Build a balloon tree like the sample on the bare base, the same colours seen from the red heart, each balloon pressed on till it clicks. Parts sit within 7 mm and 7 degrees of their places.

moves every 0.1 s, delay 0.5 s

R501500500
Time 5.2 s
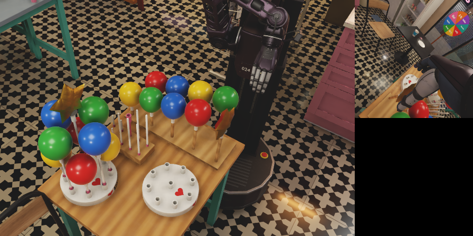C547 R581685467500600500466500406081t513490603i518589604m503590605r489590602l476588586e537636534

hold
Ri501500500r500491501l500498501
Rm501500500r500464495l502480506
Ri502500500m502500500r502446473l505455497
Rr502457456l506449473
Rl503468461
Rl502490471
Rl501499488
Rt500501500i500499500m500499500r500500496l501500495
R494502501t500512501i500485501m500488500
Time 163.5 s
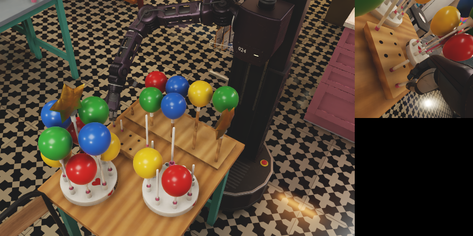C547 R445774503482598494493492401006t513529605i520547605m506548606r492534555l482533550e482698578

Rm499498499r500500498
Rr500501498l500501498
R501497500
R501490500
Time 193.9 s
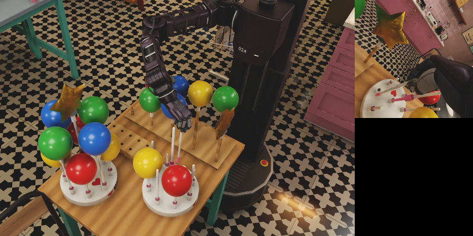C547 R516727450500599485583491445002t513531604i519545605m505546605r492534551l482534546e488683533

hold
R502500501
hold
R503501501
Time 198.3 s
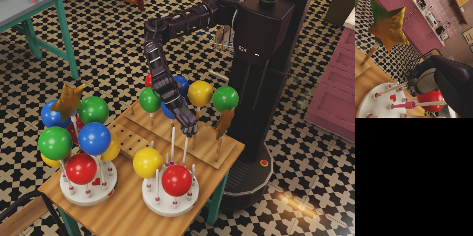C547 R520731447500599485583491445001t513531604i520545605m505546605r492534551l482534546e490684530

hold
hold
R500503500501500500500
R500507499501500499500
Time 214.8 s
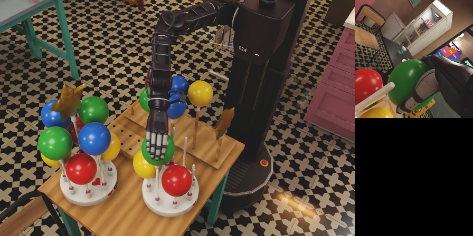C547 R496707413489593465508466406081t512486602i518595600m503593605r490590602l476587586e502668516

R510494502494495509500
R501502504493495508500
R493508506493495508500e489507509
R492513506493495507500t499508502r501494501e487515509
R497513503494496505500e490518506
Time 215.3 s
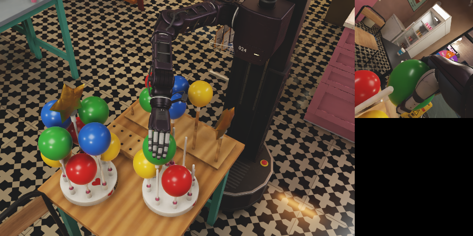C547 R498704412485591461513463408081t512486602i518595600m503593605r490590602l476587586e502666517

R501508501496498503500e495511503
Re498505501
hold
hold
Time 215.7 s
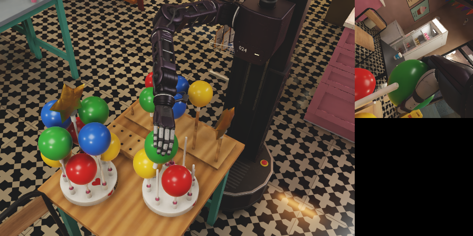C547 R498704413477584451524457413081t512486602i518595600m503593605r490590602l476587586e500664520

Rt497509502m501489502
hold
R502499500502501498500
R501499500505503494500
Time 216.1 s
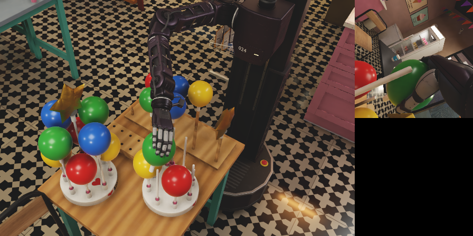C547 R497708414475580446530453417081t514486602i518595600m503592605r490589602l476587586e497669522

R500497498507506491500e512485491
R500496497509507490500
R501498498509506489500t496509502
R501498499508505490500
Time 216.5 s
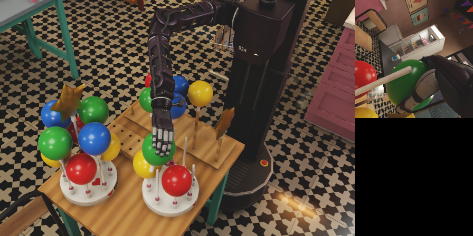C547 R497708414475580446529453417081t514486602i518595600m503592605r490590602l476587586e497669522

R502498499506505492500
R503498499504503495500
R502499500502502497500
hold
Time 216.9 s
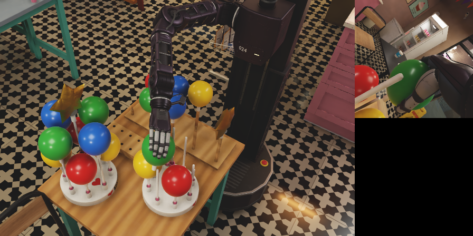C547 R496707413482588456517459410081t514486602i518595600m503592605r490590602l476587586e501665518

hold
hold
hold
R500502498
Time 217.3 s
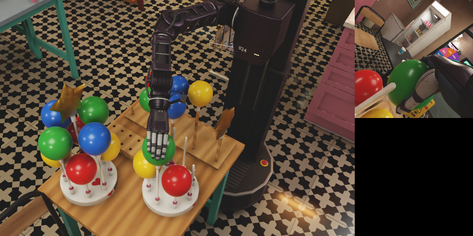C547 R497707413490593464508465407081t513486602i518595600m503592605r490590602l476587586e502667516

R499505495501500499500
R499507495
R500506496500500500500
R500505499
R501504501
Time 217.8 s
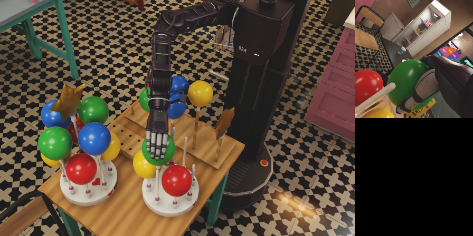C547 R497707413491593464507465407081t513486602i518595600m503592605r490590602l476587586e502667516

hold
hold
hold
R503505501
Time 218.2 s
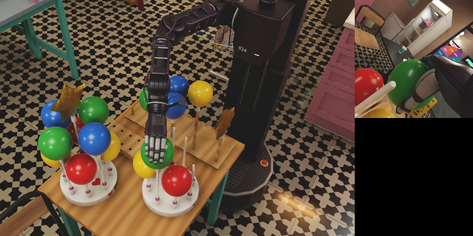C547 R496710411491593465506465406081t513486602i518595600m503592605r490590602l476587586e504671514

R503511502
R502513502
R501511501
R501513501500500500500
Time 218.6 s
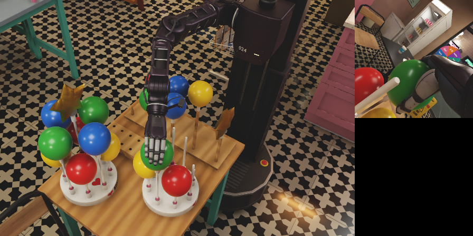C547 R495711411491593465506465406081t513486602i518595600m503592605r490590602l476587586e504671514

R501515500499500499500
R501517499
R500517499500500498500
R501516499t502512503i500493503m500492501r500497501
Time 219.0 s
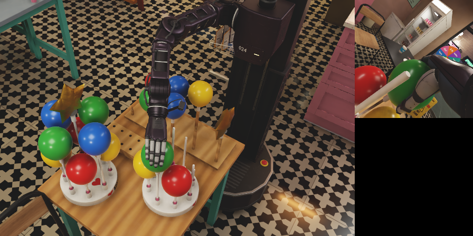C547 R496714411491593464506465407081t512486602i518595600m503593605r490590602l476587586e503673514

hold
hold
Rr501497501
R500514499
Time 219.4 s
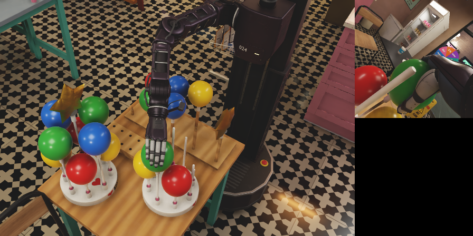C547 R496715412492592461506461408081t511487602i518597599m503594605r489592601l476587586e502674515

R500508499
R501501499502500500500
R501496498
R501491499e502492500
R502488501
R503488502t498512502i499494502
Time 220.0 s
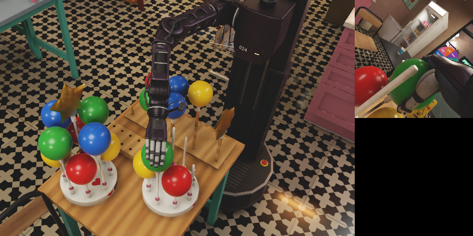C547 R496716412493591460505461408081t512488602i518598599m503595604r489593601l476587586e502674515

R502493501
hold
hold
hold
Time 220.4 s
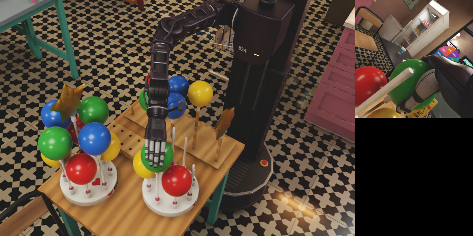C547 R496714411493592461505462408081t513487602i518596600m503594604r489592601l476587586e502673515

R502504503t497511502i500494503
R502508504499500500500
R502509503
R502507502
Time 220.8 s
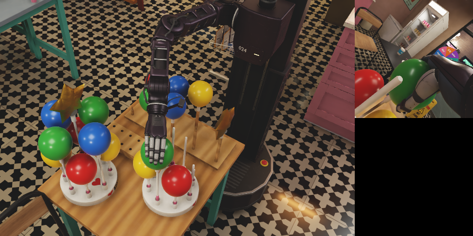C547 R496711411493592461505462408081t513488602i518596599m503594604r489592601l476587586e502671515

R502504501
hold
Rt497512503m501492502
hold
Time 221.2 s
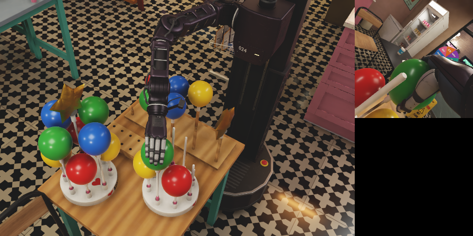C547 R496713412493592461505461408081t513488602i518597599m503594604r489592601l476587586e502671516

hold
hold
hold
R501501501
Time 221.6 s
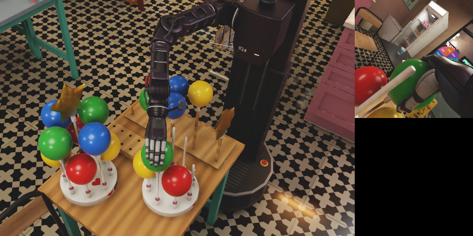C547 R496715412493592460505461408081t513488602i518597599m503594604r489592601l476587586e501672516

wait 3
Rt499507502i500497501m501496501r500499500
Rt501500500i500500501m500500501r500500501
Rt500498499i500502499m500502499r500502499l500502498
Rt500495497i500503497m500504497r500504497l500504497
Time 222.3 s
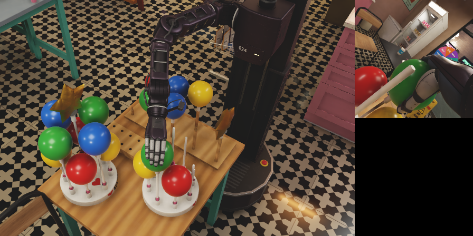C547 R496715412493591460505461408081t511487602i518596600m503594604r490592601l476587586e501672516

Rt499492495i500509492m500510491r500510493l500511491
Rt500486489i499512489m500512489r500513490l499513489
Rt500490494i499508494m500509493r500510493l499509492
Rt501493495i499500501m500504497l499506495
Rr500501499
Ri500497503m500499500
Ri500498501
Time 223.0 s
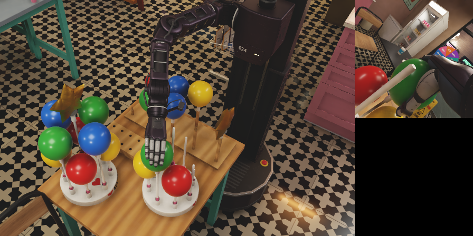C547 R496715412493592461505461408081t512482599i519602596m503599601r489598598l476592583e501673516

hold
hold
hold
hold
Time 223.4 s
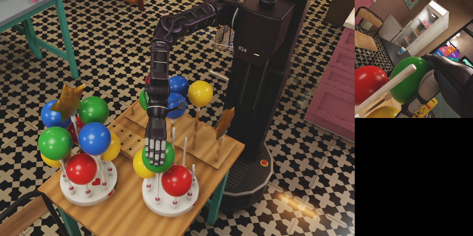C547 R496715412493592461505461408081t512472592i518608592m503608594r489607591l475602573e501672516

R502499500
hold
hold
R501499501
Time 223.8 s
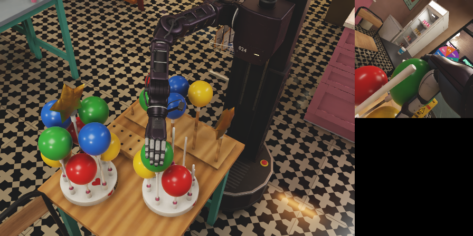C547 R496715412493592461505461408081t513472592i518606593m503607594r489607591l475602573e501672516

hold
R501497501
R502490504
R503481508
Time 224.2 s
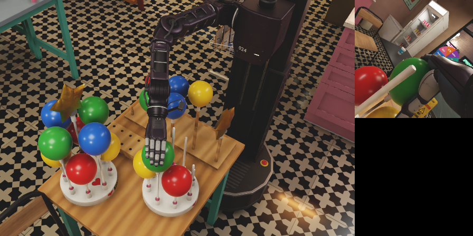C547 R496715412493592461505461408081t513472592i518606593m503607594r489607591l475602573e502672516

R504473512
R504470515e495472513
R501474518
R497481522
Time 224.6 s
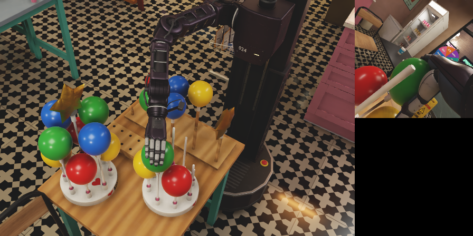C547 R496715412493592461505461408081t513472592i518606593m503607594r489607591l475602573e501672516

R490490531
R485496540
R482501547e475496544
R481504550e474505548
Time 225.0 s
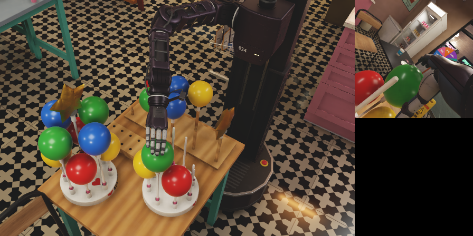C547 R497705416493592461505461408081t513472592i518606593m503607594r489607591l475602573e499663521

R480507551e474514551
R480508552501499500500
R480510551
R480511551
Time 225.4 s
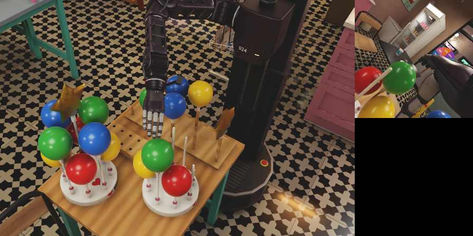C547 R494700426493592461505461408081t513472592i518606593m503607594r489607591l475602573e494656533

R480511551
R481512551501500500500
R482513550
R482514549
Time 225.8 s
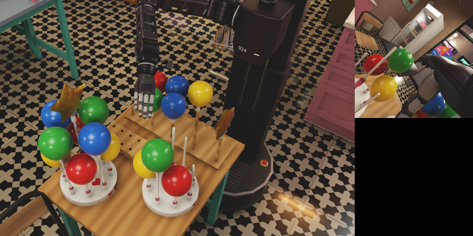C547 R485703450493592461505461408081t513472592i518606593m503607594r489607591l475602573e485659554

R483513547
R485513542
R489512533
R492510524
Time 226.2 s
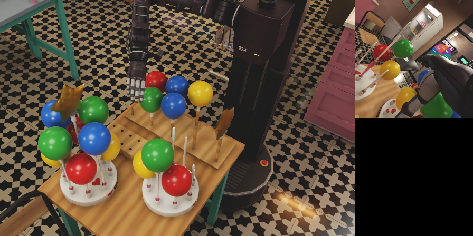C547 R478707469493592461506461408081t513472592i518606593m503607594r489607591l475602573e481667575

R497506512
hold
R501500499
hold
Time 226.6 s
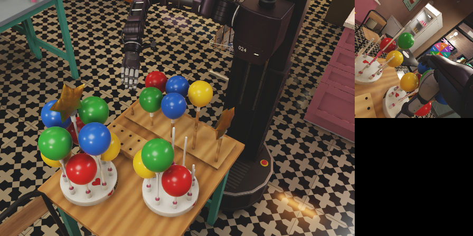C547 R471713489493592461506461408081t513472592i518606593m503607594r489607591l475602573e484676594

B500501500
B498508500
B496521501
B493537501
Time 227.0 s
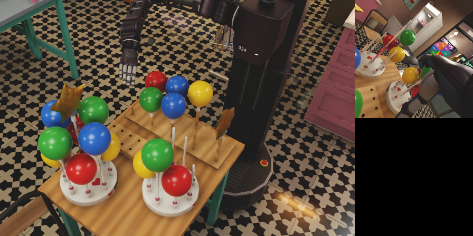C547 R468716498493592461506462408081t513472592i518606593m503607594r489607591l475602573e486679599

B491549501
B490556501
B489558502
B490555502
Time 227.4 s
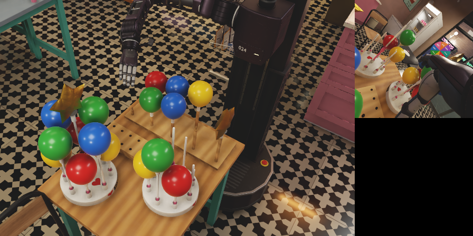C547 R468716498493592462506462408081t513472592i518606593m503607594r489607591l475602573e487679599

B491547502
B493535501
B496521501
B499508498
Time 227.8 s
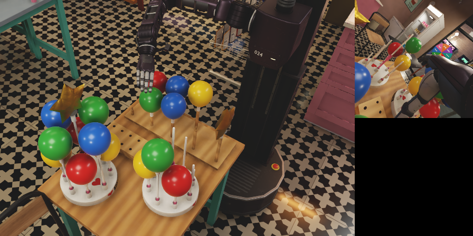C547 R484716490493592462506462408081t513472592i518606593m503607594r489607591l475602573e504679591

B502505491
B505510481
B509518469
B512524458
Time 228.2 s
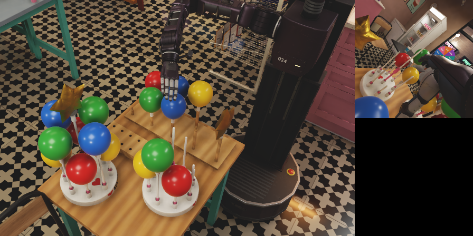C547 R507716480493592462507462408081t513472592i518606593m503607594r489607591l475602573e523679582

B514530448
B517535439
B519539432
B521541427
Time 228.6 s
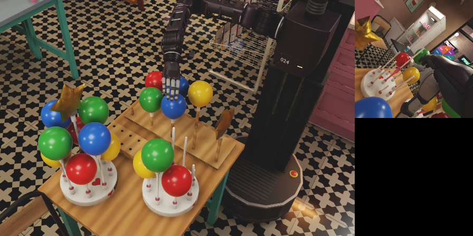C547 R506717482493592461504462408081t513472592i518606593m503607594r489607591l475602573e527679583

B522543423
B523545421
B522544421
B523544421
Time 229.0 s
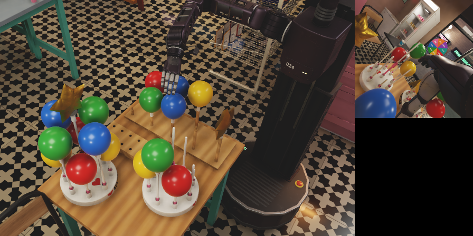C547 R506716488488592463493462408081t513472592i518606593m503607594r489607591l475602573e541679587

B522542424
B520540430
R500500499 B518536436
B516532443
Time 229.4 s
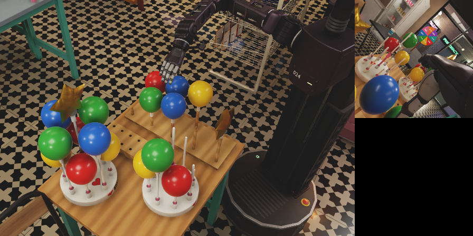C547 R507716503479592467470462412081t513472592i518606593m503607594r489607591l475602573e562679590

B513527452
B510522462
B507515474
B504508485
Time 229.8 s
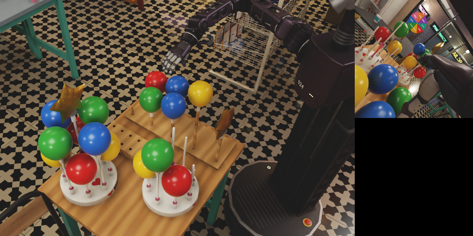C547 R510716515472592473451462421081t513472592i518606593m503607594r489607591l475602573e584679588

hold
hold
hold
hold
